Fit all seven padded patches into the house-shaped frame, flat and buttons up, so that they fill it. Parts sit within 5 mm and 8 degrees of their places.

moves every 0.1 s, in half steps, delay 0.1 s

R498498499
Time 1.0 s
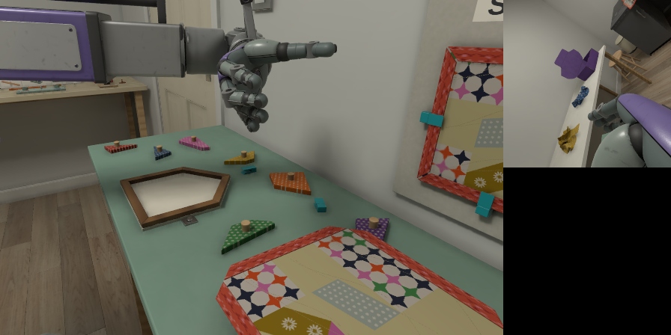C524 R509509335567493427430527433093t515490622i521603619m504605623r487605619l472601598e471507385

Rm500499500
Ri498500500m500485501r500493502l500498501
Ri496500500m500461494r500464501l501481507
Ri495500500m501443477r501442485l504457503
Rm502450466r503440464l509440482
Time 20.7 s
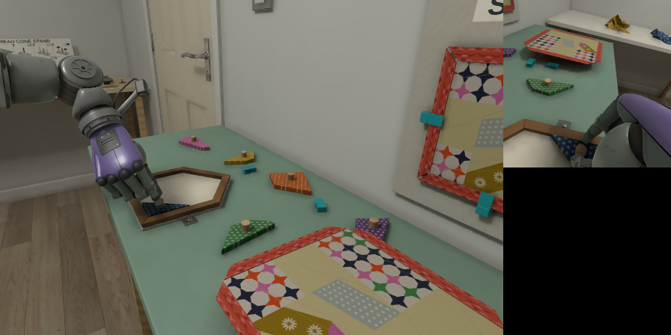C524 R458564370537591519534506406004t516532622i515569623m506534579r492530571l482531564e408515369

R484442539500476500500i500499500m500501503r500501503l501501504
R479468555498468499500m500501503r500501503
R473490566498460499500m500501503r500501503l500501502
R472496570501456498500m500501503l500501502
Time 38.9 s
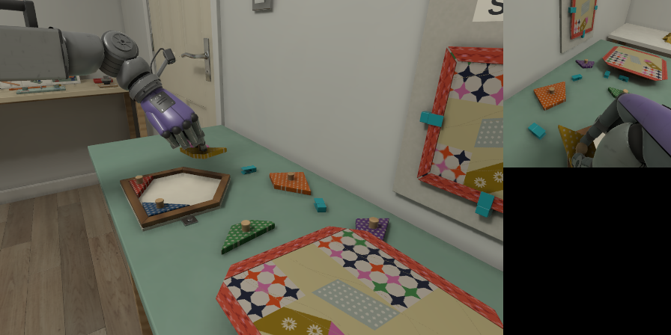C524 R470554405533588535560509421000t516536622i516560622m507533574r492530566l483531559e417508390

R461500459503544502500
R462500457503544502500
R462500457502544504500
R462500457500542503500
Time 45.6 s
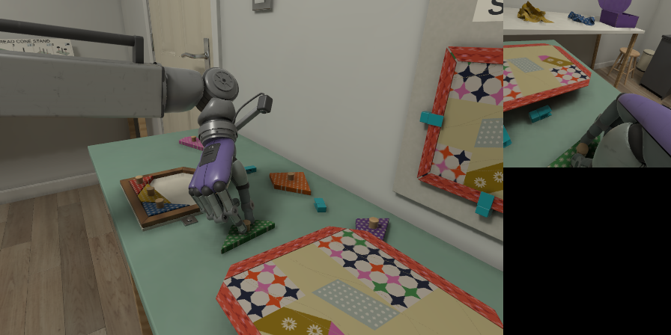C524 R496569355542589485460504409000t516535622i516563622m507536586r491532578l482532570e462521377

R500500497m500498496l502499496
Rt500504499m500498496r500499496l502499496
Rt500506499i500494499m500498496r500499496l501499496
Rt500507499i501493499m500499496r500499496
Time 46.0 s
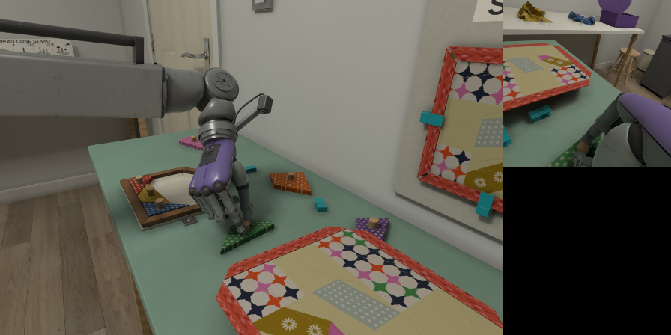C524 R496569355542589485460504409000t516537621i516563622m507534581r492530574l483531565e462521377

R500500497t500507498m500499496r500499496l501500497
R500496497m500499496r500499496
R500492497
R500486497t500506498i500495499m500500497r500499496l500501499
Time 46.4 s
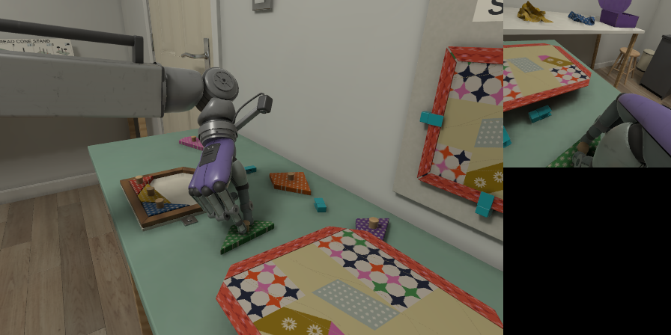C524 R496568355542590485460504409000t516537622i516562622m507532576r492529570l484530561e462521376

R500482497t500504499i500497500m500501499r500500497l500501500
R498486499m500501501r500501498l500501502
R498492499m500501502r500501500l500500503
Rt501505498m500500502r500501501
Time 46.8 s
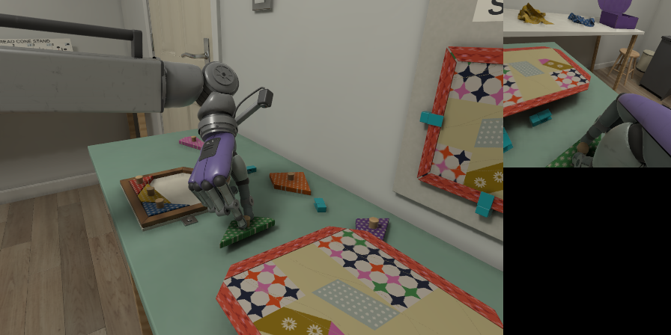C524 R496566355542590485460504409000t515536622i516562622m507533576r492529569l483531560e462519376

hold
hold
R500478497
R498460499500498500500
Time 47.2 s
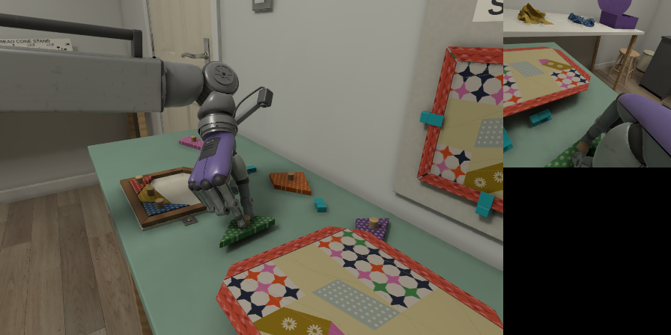C524 R496566355542590485460504409000t516537622i516563622m507533577r492530570l483531562e462519376

R497444498500494500500
R494446501500486500500
R493462502500476500500
R491480505500468500500
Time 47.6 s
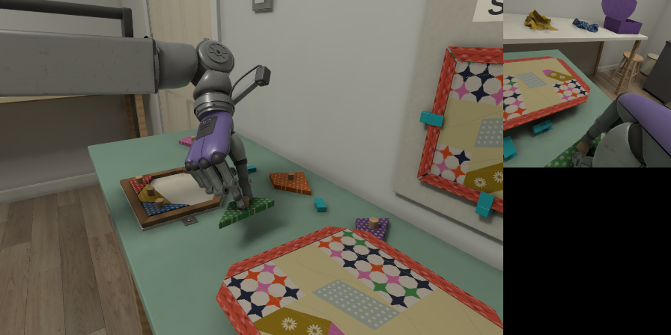C524 R496557356543590487465503406000t516537622i516563622m507533577r492530570l483531562e460511376

R488494506500462500500
R485498506501458498500
R485500506501456498500
R488498506501456498500
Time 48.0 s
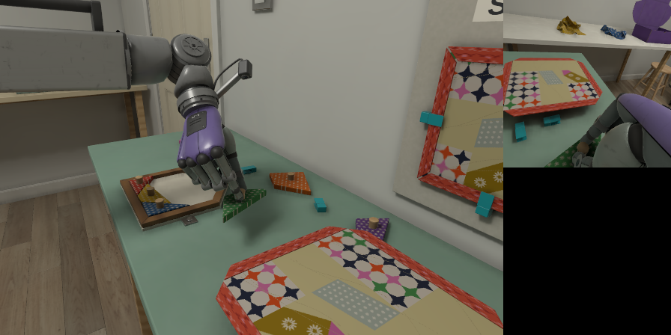C524 R494556358544590499490504401000t516537622i516563622m507533577r492530570l483531562e451509373

R488498506500456500500
R488498506502456501500
R488498506502456501500
R489498507501456498500
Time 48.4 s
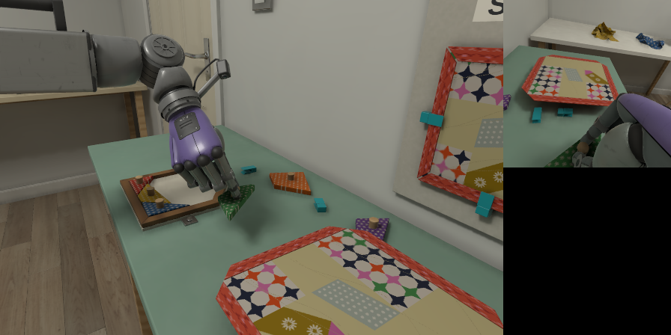C524 R491556360542590512519504402000t516537622i516563622m507533577r492530570l483531562e441509368

R489498507501456498500
R488498506501456498500
R489498504502456501500
R489498507502456501500
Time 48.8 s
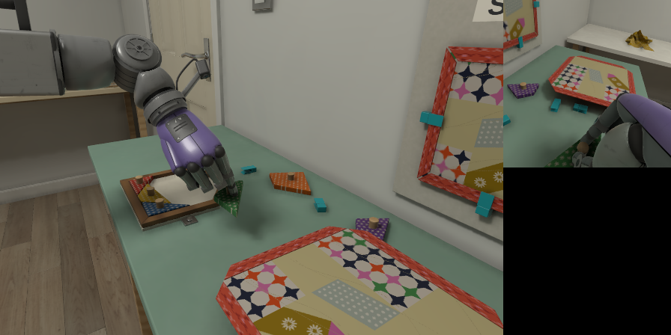C524 R489556362537590524546504411000t516537622i516563622m507533577r492530570l483531562e434509361

R491498508502456501500
R489496507501458498500
R491498505501458498500
R489498507500456500500
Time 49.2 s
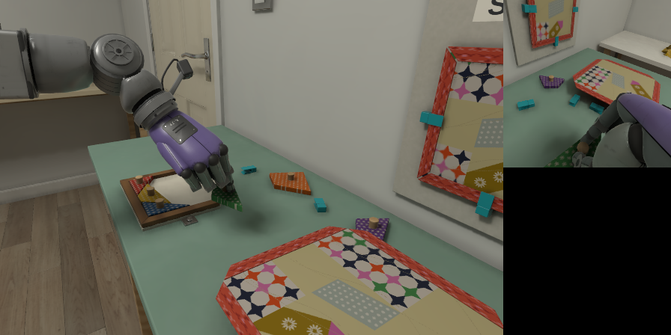C524 R487556364529590534569505428000t516537622i516563622m507533577r492530570l483531562e430509353

R491498508502456501500
R492496507502456501500
R492498507502456501500
R492498507500456500500
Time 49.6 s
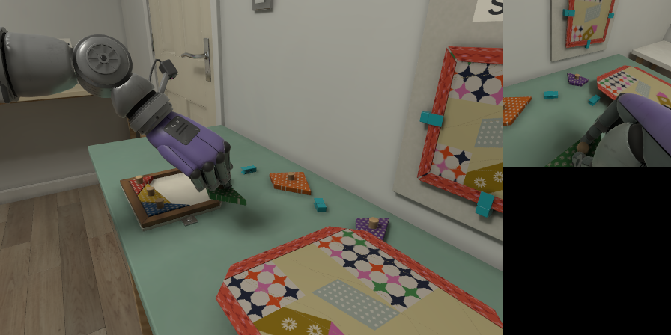C524 R485556366517590540587505451000t516537622i516563622m507533577r492530570l483531562e428509346

R493498509500456500500t501506498
R493498509500456500500r499500498
R493498509502456501500t500505499r499500499
R491498508502456501500m500500501
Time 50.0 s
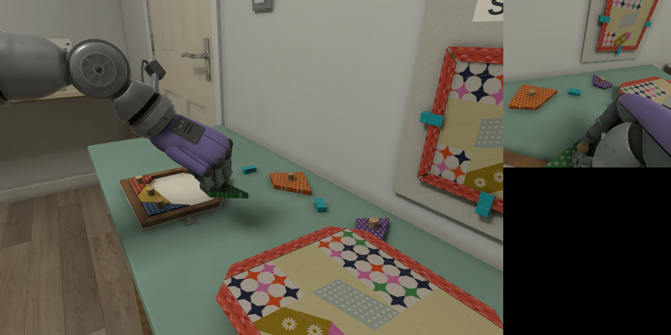C524 R484556368505590544597506478000t516537622i516563622m507533577r492530570l483531562e430509340

R493498509502456501500l501500501
R493498509500456500500
R493498509500456500500
R491498511500456500500
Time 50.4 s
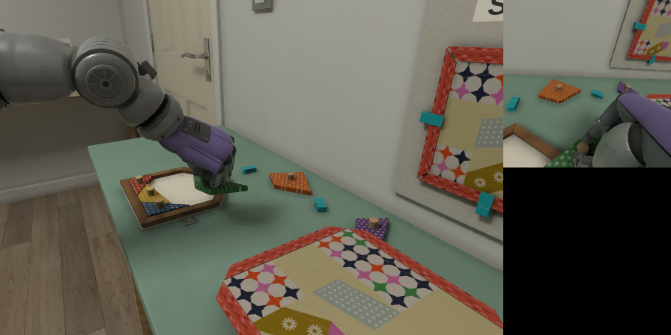C524 R482556370492590543600506506000t516537622i516563622m507533578r492530570l483531562e434509335

R491498511502456501500
R493498512502456501500
R493498512500456500500
R494500511500456500500
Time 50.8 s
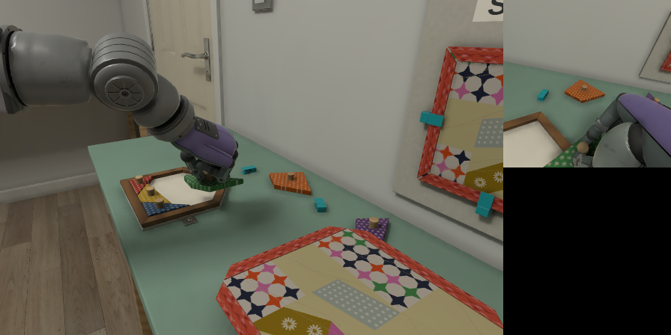C524 R480555373479590539594507534000t516537622i516563622m507533578r492530570l483531562e440509333

R491500511500456500500
R491498511500456503500
R492498514499456502500
R492498514500456500500
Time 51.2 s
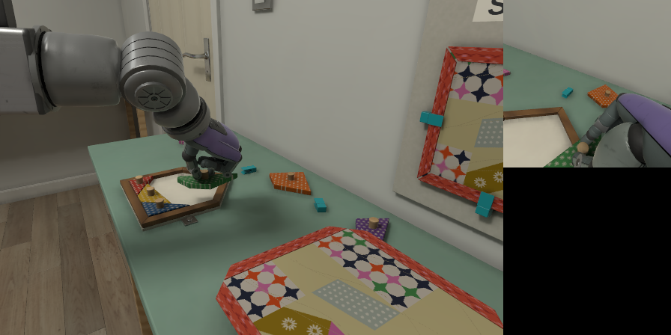C524 R478556375469590531580507560000t516537622i516563622m507533578r492530570l483531562e448509332

R492498514500456500500
R491498511502456501500
R492498514500456503500
R492498514499458502500
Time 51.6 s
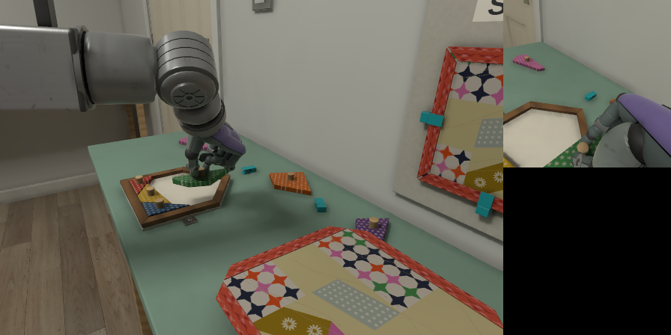C524 R476556377461590521559507580000t516537622i516563622m507533578r492530570l483531562e457509335

R492498514500460500500
R491500511500464500500
R494512508500470500500
R495524506499480502500
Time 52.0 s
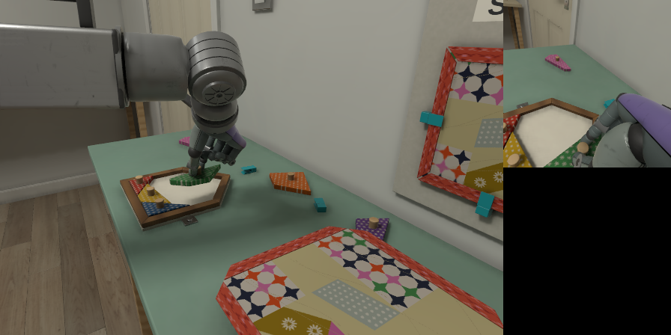C524 R475556380457590510537507593000t516537622i516563622m507533578r492530570l483531562e464509339

R496532502500490500500
R498530499
R500518497
R500508497
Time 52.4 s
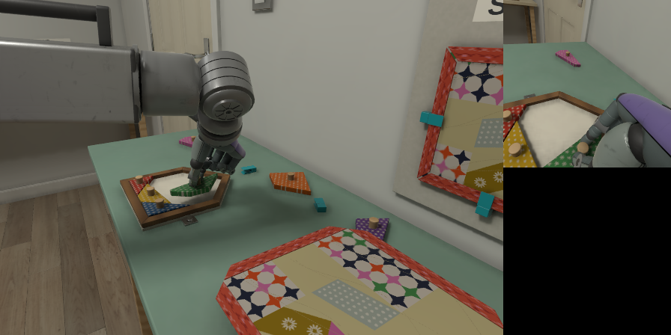C524 R474562380456590507531508595000t516537622i516563622m507533578r492530570l483531562e467513341

hold
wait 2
R498500499500498500500
R500504500500496503500
R500508500500496503500
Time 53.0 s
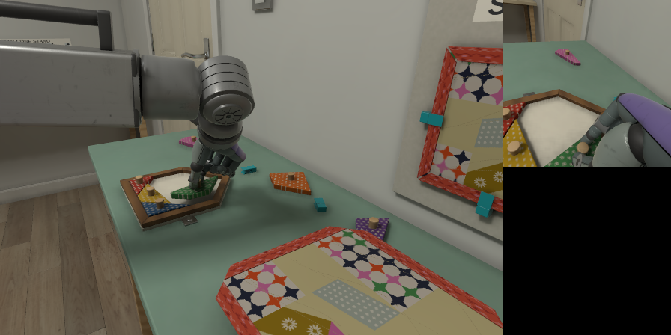C524 R474563380456590507531508595000t516537622i516563622m507533578r492530570l483531562e467514341

R500508500
R498508499
R498508499
R500508497
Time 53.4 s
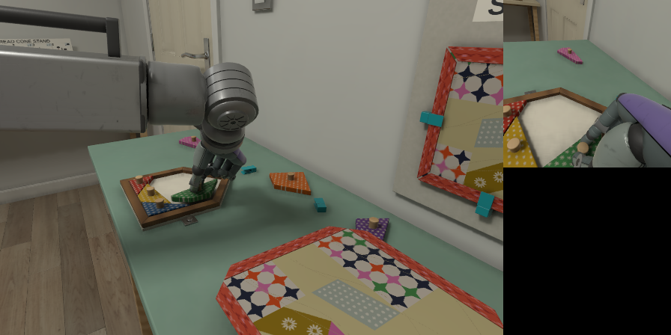C524 R474564380455589506529508595000t516537622i516563622m507533578r492530570l483531562e468516342

R500508497
R501506496
R501506496
hold
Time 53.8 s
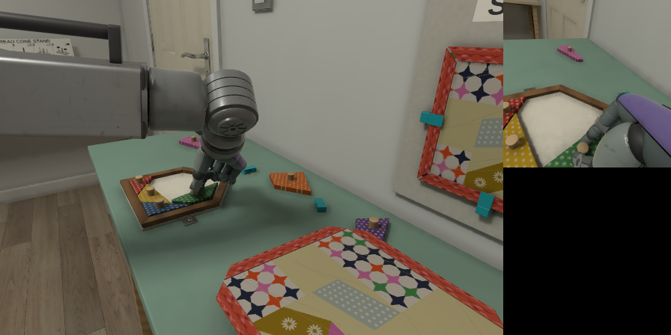C524 R474566380455589506529508595000t516537622i516563622m507533578r492530570l483531562e468518342

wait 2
Rt500504499i500498500r500500499
Rt500501500i500499500r500500499l500500501
R500496497t500499500i500501500r499500500l499500500
Rr499500500l501500500
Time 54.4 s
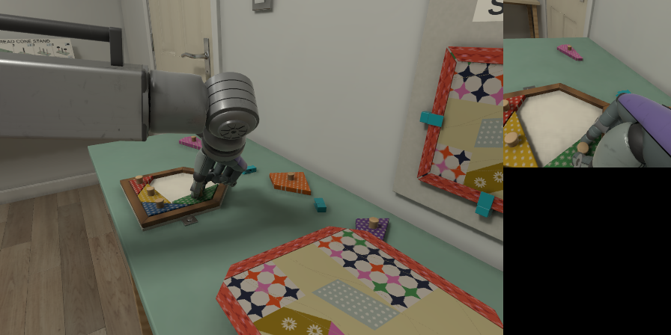C524 R475567380455589506529508595000t516537622i516563622m507533578r492530570l483531562e468518341

R498496499t500499500i500501500r501500500l501500500
R498492499t500499500i500501500r501500500l501500500
R498480499t500497500i499503501
R497464500t500492500i499506501m500501503r499500502l500501502
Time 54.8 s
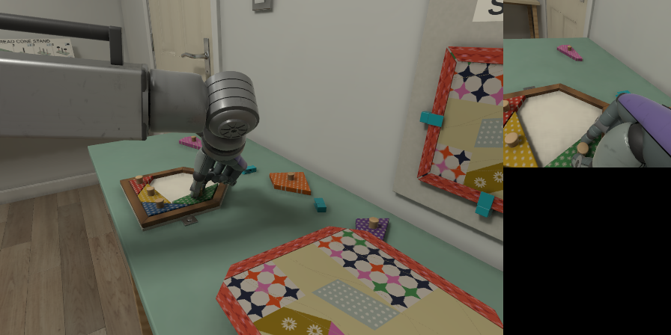C524 R475566380455589506529508595000t516535622i516564623m507533578r492530570l482530562e468518341

R496442515i500504500m500501504r499501503l500501505
R491430534i500502500m500501505l500501506
R486444563i500499500m500501504r500501503l500501506
R481468587503500500500m500501503r500501502
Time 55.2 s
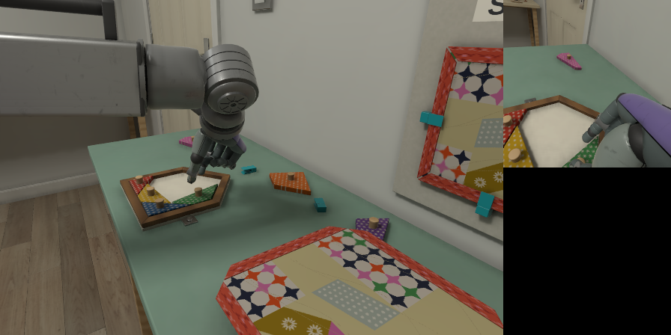C524 R474557383455589506529508595009t515528622i515569623m507534582r491531574l482531566e468510344

R479488606m500501503r500500502
R477494615504502501500m500502502l500501502
R475498618r500500501
R475498618503502502500
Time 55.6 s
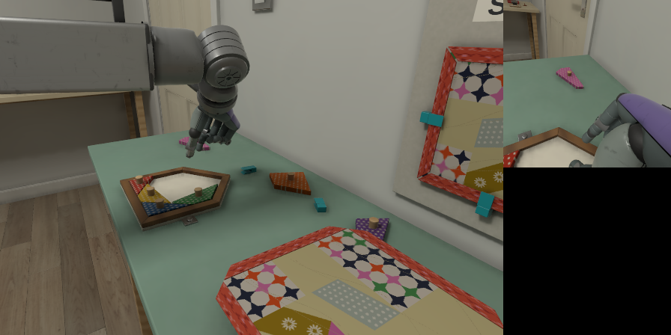C524 R471553401455589507529507595009t515527622i515568623m507536586r491532577l482532570e465507360

R475498618
R475498618504502501500
R475498618
R475498618504502501500
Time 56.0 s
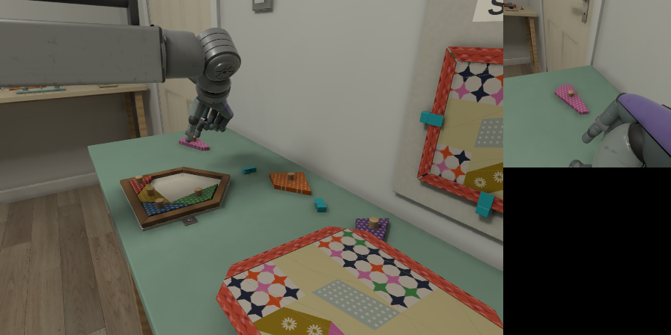C524 R466554424454588508529507595010t515527622i515568623m507537586r491532578l481532570e463508379

R475496618504500501500
R478498618504500501500
R478504611504502501500
R480514599
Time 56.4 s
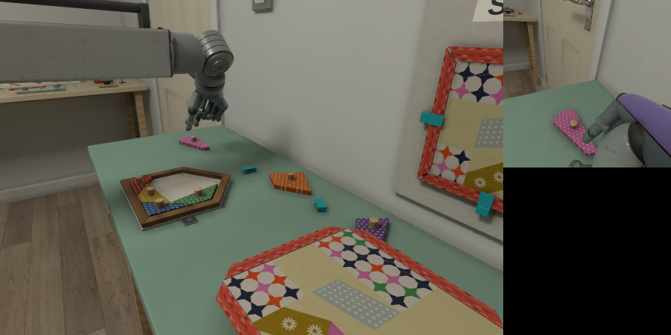C524 R461554447453588510529505595010t515527622i515568623m507537586r491532578l481532570e460508399

R484534574
R489552550
R494552523
R498538506
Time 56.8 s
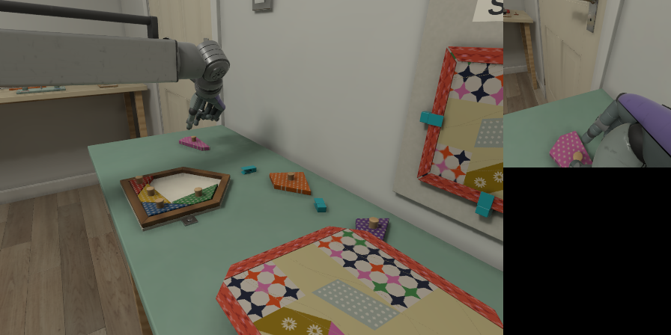C524 R459560463453588511530504595010t515527622i515568623m507537586r491532578l481532570e458514413

R500518497
hold
hold
hold
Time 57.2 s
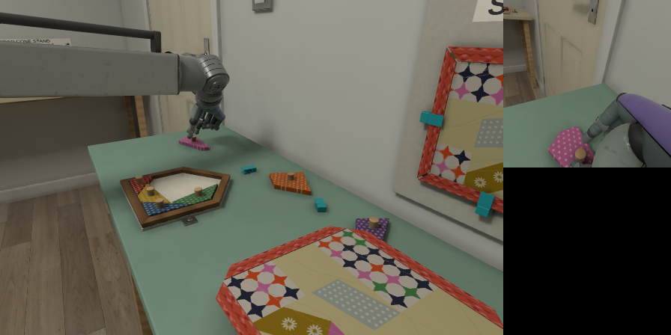C524 R458565464453588511530504595010t515527622i515568623m507537586r491532578l481532570e458519414

R500498497
Rt499503500i500497500
R497506498t500506499i501494499
R497512498502500501500
R497514498t500505500
R500512497i501497499
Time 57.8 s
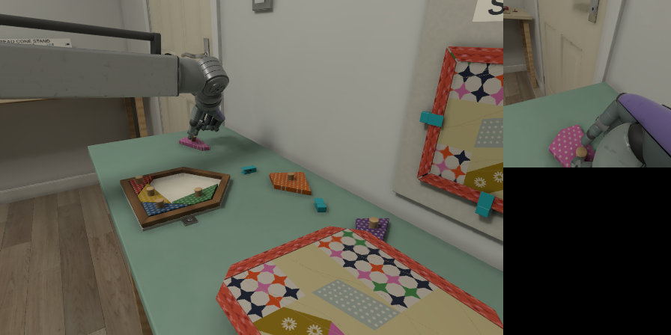C524 R458567464453588511530504595003t515532622i516562622m507537586r491532578l481532570e458520414

R500508497t500503500i501496499
R500506497t500500499i499506501
Rt500505498i499503501m500499499r500499498l501500499
Rt500507498i500499500m500498496r500499496l502499496
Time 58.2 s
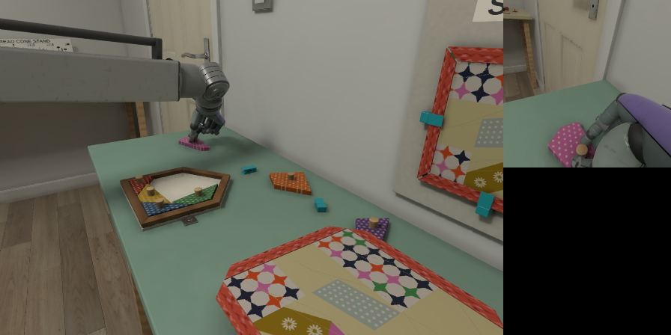C524 R458569464453587512530504595000t516534622i516562622m507537586r491532578l481532570e458522414

Rt500507498
Rt500506498i500496499m500498496r500499496l502499496
Rm500498496r500499496l501499496
Rm500499496r500499496l501499496
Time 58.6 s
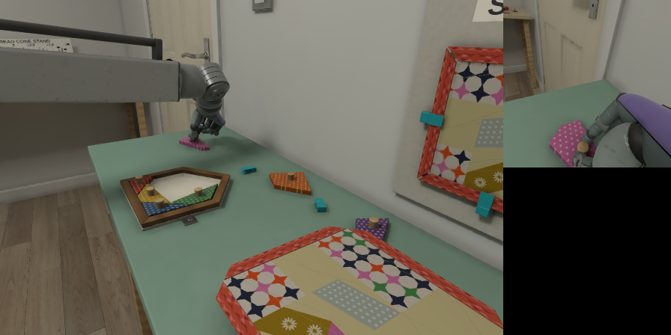C524 R458569464453587512530504595000t516537621i516563622m507535582r492531574l483531566e458522413

Rm500499496r500499496l501500497
Rm500499496r500499496l501500497
R498496499m500499496r500499496
R498492499
R498484499m500500497r500500496l500501499
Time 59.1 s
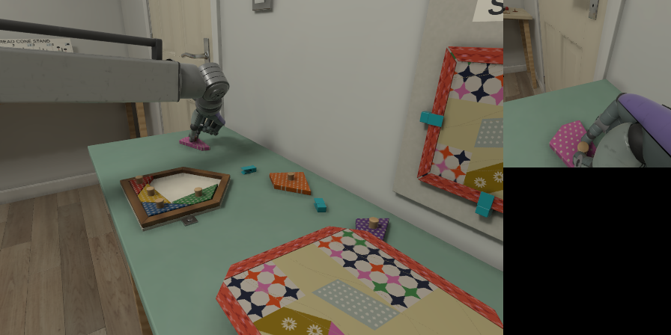C524 R458569464453587512530504595000t516537621i516563622m507533576r492529569l483530560e458522413

R498478499
Rt500503500i500497500
Rt500501500i500499500m500500501r500500499l501500502
R500496497m500500503r500500501l501500504
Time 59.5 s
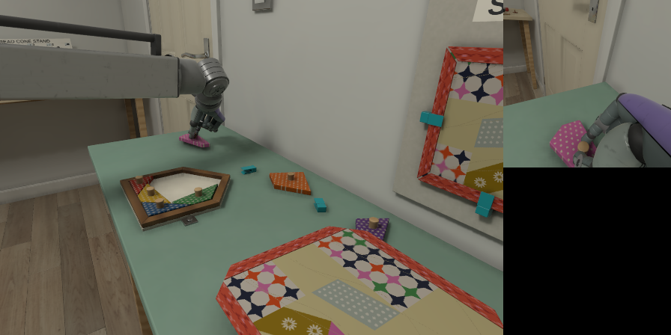C524 R458566464453587512531504595000t516538621i515564622m507533573r492529566l483531558e458520414

Rt500503499i500497499r500500502
Rt500504499i500496499m500501503l500500504
hold
R498494499r499500500
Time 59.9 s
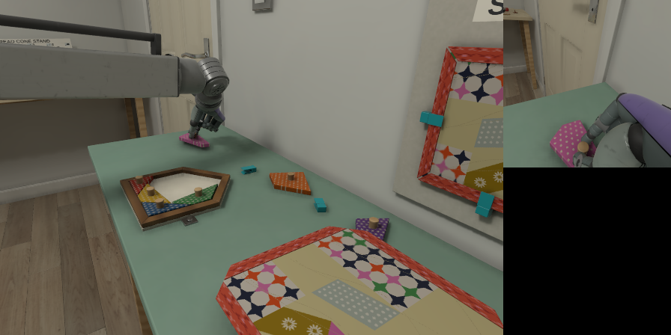C524 R458566464453587512530504595000t515537621i516564622m507533577r492529569l483531561e458520414

R498478499
R500458497
R499440492500506500500
R501438486500514500500
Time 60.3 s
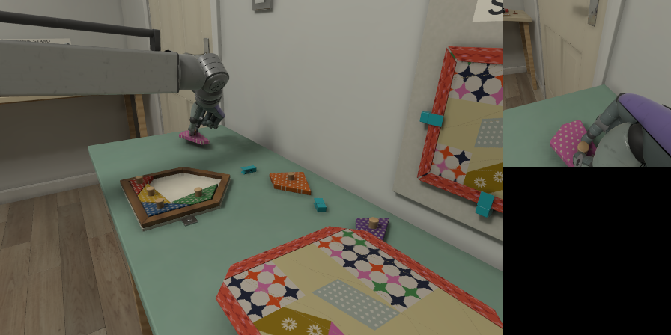C524 R458563464453587512531504595000t515538621i516564622m507534578r492529570l482531563e458517414

R502454476500524500500
R502476468500532500500
R503492464500538500500
R501496463500542500500
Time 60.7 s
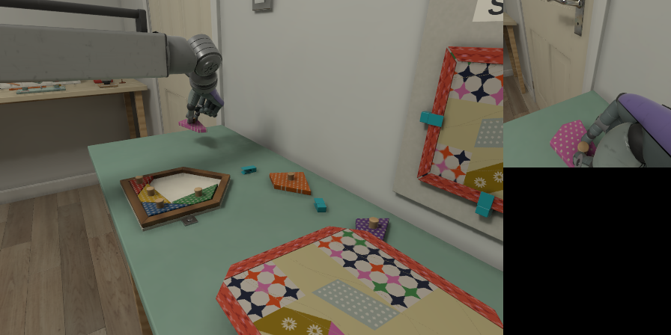C524 R459554461455587518543504590000t515538621i516564622m507534578r491529570l482531563e454510408

R503498461500544500500
R501498460500544500500
R501498460501544498500
R501498460501544498500
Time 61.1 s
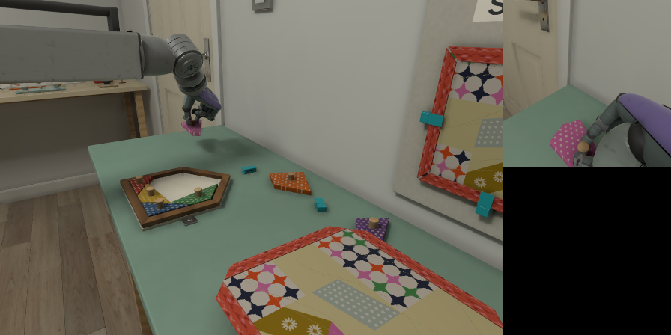C524 R460554455461587530567504574000t515538621i516564622m507534578r491529570l482531563e444509399

R501498463500544500500
R501498463500544500500t501505499
R501498463500544500500i501495499r500500498
R501498463500544500500t501506498i501494499m500499498r500500497l501500499
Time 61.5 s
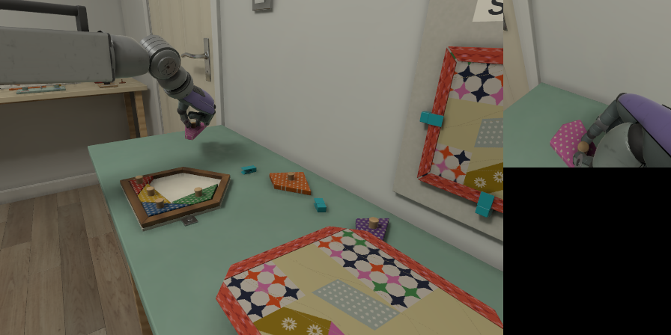C524 R461554448471587540585504552000t515538621i516564622m507534578r491529570l482531563e434510393

R501498463500544500500t501507498i501493499m500499497
R501498463498542499500m500499497r500500496l501500498
R501498463498544499500t500506498m500500497
R501498463500544500500r500500497
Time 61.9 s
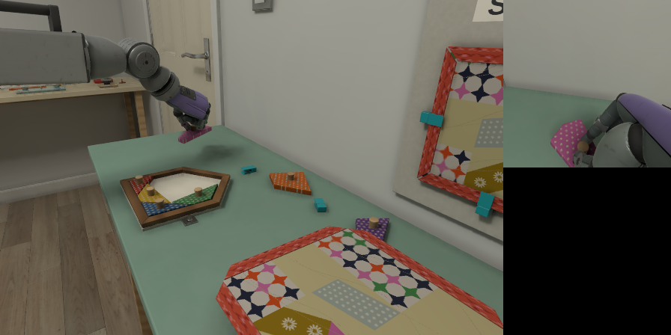C524 R461554441484587547597504526000t516538622i516564622m507533575r492529568l483531561e426510390

R501498463500544500500
R502498466500544500500
R502498466500544500500
R502498466500546500500t501508497i501495499r500500497l501500500
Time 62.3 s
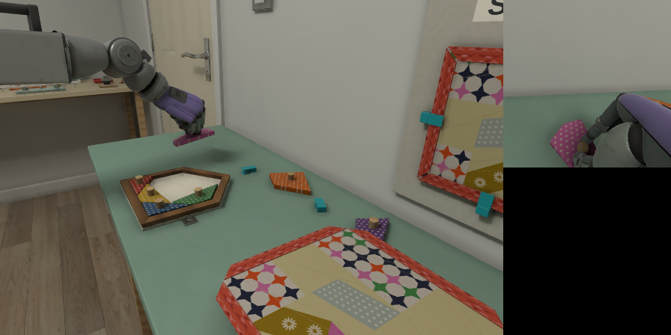C524 R462554435498587549600504498000t515538622i516563622m507533573r492529567l483530560e419509389

R502498466500544500500
R502498466500544500500
R503498464499544502500
R502498466499546502500
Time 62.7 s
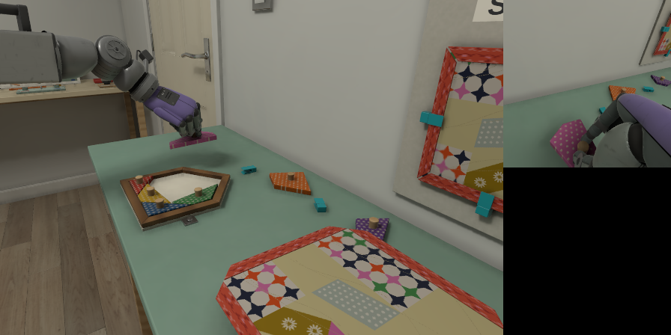C524 R464554429512587548595504469000t516539622i516564622m507533573r492529566l483530559e414509391

R503498467500544500500
R503498467500544500500
R503498467500544500500
R503498467500544500500
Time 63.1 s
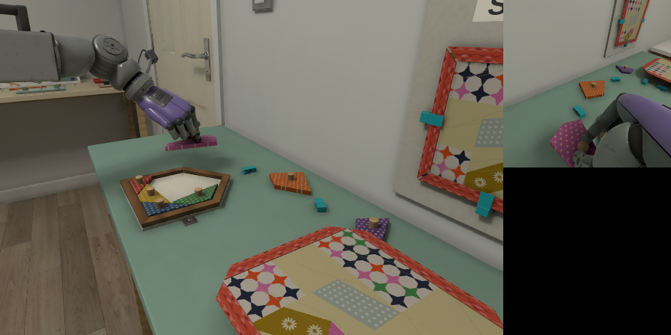C524 R465554422525587543582504443000t516539621i516564622m507533573r492529566l483530559e412509394

R503500467500544500500
R503500467499544502500
R505498468499544502500
R505498468500546500500
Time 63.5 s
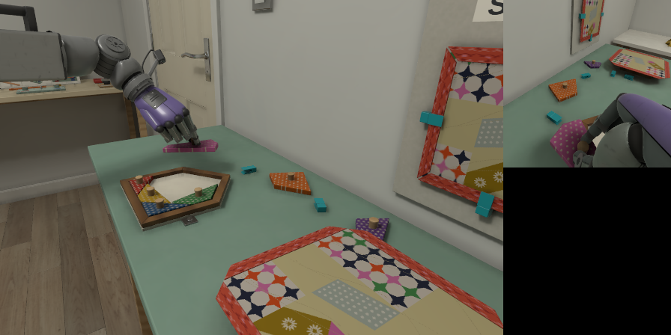C524 R466554416536587534563505422000t516539621i516564622m507533573r492529566l483530559e412509398

R505498468500544500500
R505500468500544500500
R505498468500544500500
R505498468500544500500t500505498i500495499r499500499
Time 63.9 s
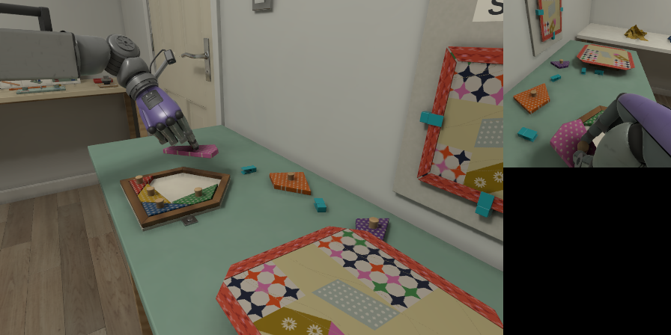C524 R467554409545587522537505407000t516539621i516564622m507533573r492529566l483530559e416509403

R505498468499542502500m500500501r499500500l501501502
R505504471499538502500t500504498i500496499m500500502r499500501
R505520478500528500500t501505498l501501503
R503534487500518500500t501504499i501497500m500500503r500500501
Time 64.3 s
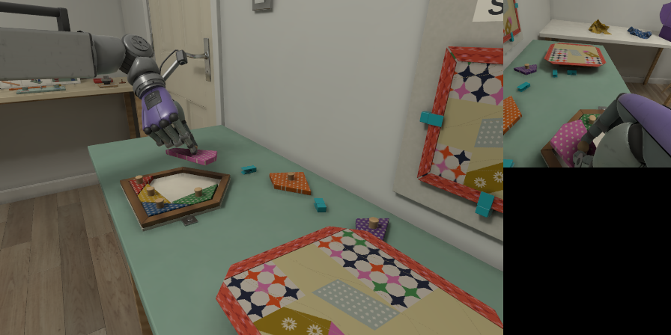C524 R468554403549587509511505401000t515538621i515564622m507533574r492529567l483531560e422510406

R501540493500510500500r500500501l501500503
R501532496t500503499m500500502
R500520497r500500501
hold
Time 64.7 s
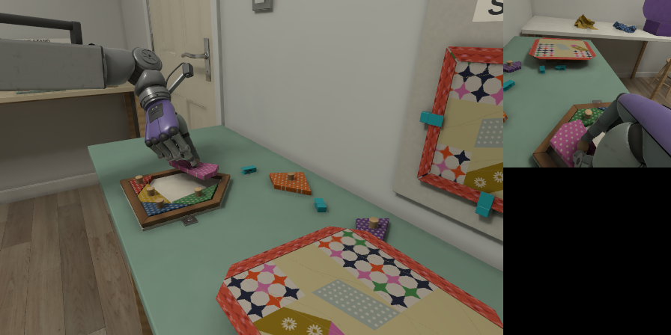C524 R469561402550587505502504400000t516538622i516564623m507533577r492529569l483531562e424516407

hold
hold
R500500497502500501500
R500504497503498502500
R498508496503498502500
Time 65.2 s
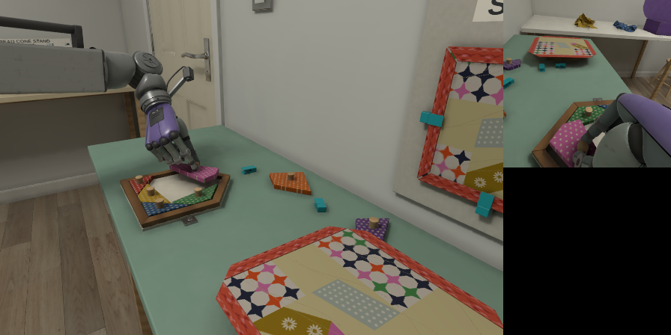C524 R469563402549587505502505400000t516538622i516564623m507533577r492529570l483531562e424516407

R498508496
R500510497
R500510497
R500510500
